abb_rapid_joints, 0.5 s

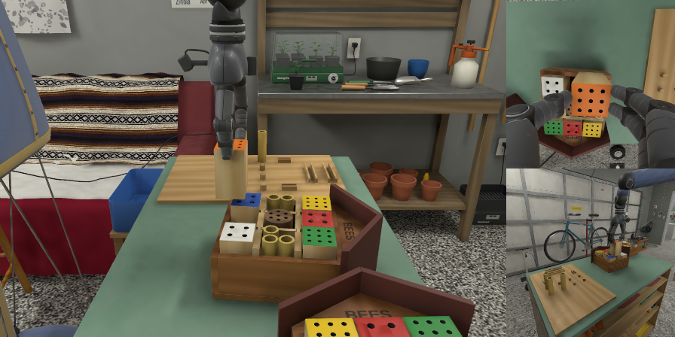R joints 128 41 -121 116 -74 23 76, 684 -234 1075, -1 1 -100, 10 100 1, 55, tips 0 -38 176, 15 39 178, -15 39 178. Torso joints 663. Base. Camera 719 -958 1319, 1 92 -38, 100 -1 0
MoveAbsJ [127.6,40.9,-120.7,115.9,-73.6,22.9,76.4], vmax, fine, tool0;
g_MoveTo 54.6;
Set_thumb [0.0,-38.5,176.2];
Set_index [15.2,38.5,177.9];
Set_middle [-15.2,38.6,178.1];
Set_torso [662.6];
Set_base [0.0,0.0,0.0];

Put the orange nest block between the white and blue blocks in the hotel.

MoveAbsJ [127.4,43.4,-123.2,113.4,-74.1,21.5,72.3], vmax, fine, tool0;
g_MoveTo 39.3;
Set_thumb [0.0,-18.4,171.1];
Set_index [15.2,21.5,174.0];
Set_middle [-15.2,21.6,174.1];
